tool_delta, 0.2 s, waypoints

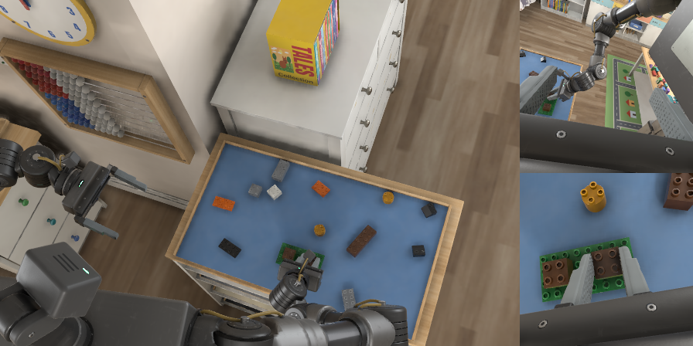R -93 1572 438, 23 75 62, 94 0 -34, 30. L -446 1088 429, 87 28 -41, -40 -11 -91, 110. Camera 1615, -13 90 41, 99 15 0

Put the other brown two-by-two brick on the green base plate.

R492500509500500500470 L500500500500500500500
